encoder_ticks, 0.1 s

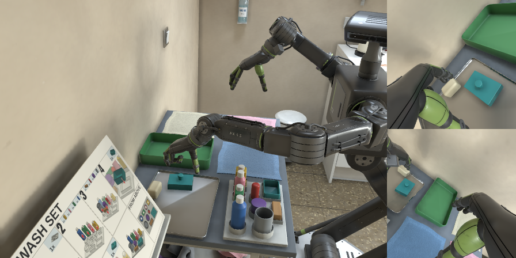R joints 121 14 -83 101 -94 96 -94, 426 27 342, 0 0 -100, 100 0 0, 96, tips 15 -12 123, 21 106 124, 4 106 125, -13 107 122, -28 104 102. L joints 100 48 -106 79 89 -46 15, 624 263 130, 1 -1 -100, -94 33 -1, 94, tips 15 8 124, 24 -102 125, 6 -102 125, -10 -40 66, -21 -39 60. Torso joints 369. Base. Camera 422 1255 818, 15 -87 -47, -99 -17 1
3430,2213,1098,3199,975,3141,980,96,15,-12,123,21,106,124,4,106,125,-13,107,122,-28,104,102,3185,2591,840,2950,3065,1526,2219,94,15,8,124,24,-102,125,6,-102,125,-10,-40,66,-21,-39,60,369,0,0,2048

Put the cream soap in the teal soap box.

3430,2213,1098,3199,975,3141,980,96,15,-12,123,21,106,124,4,106,125,-13,107,122,-28,104,102,3156,2521,842,2835,3044,1532,2262,94,15,8,124,24,-102,125,6,-102,126,-10,-41,66,-21,-39,60,369,0,0,2048
